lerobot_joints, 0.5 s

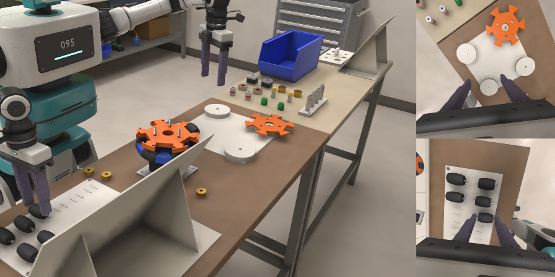R joints 87 79 -93 140 -98 85 -25, 306 -287 899, 6 0 -100, -100 5 -7, 55. L joints 125 69 -109 105 -75 101 -82, 409 373 1052, 0 0 -100, 89 -46 0, 87. Torso joints 358. Base. Camera 1008 -764 1520, -41 78 -48, 87 49 6
{"right_j1.pos": 86.8, "right_j2.pos": 78.5, "right_j3.pos": -93.0, "right_j4.pos": 140.3, "right_j5.pos": -98.5, "right_j6.pos": 85.1, "right_j7.pos": -25.0, "right_grip.pos": 43, "left_j1.pos": 125.1, "left_j2.pos": 69.4, "left_j3.pos": -108.8, "left_j4.pos": 105.0, "left_j5.pos": -74.9, "left_j6.pos": 100.8, "left_j7.pos": -82.2, "left_grip.pos": 68, "t1.pos": 357.8, "forward.pos": 0.0, "left.pos": 0.0, "turn_left.pos": 0.0}

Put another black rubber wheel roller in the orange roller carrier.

{"right_j1.pos": 86.5, "right_j2.pos": 78.5, "right_j3.pos": -93.1, "right_j4.pos": 140.2, "right_j5.pos": -98.9, "right_j6.pos": 84.8, "right_j7.pos": -25.0, "right_grip.pos": 26, "left_j1.pos": 125.1, "left_j2.pos": 69.4, "left_j3.pos": -108.8, "left_j4.pos": 105.0, "left_j5.pos": -74.9, "left_j6.pos": 100.8, "left_j7.pos": -82.2, "left_grip.pos": 68, "t1.pos": 357.8, "forward.pos": 0.1, "left.pos": -0.1, "turn_left.pos": 0.0}
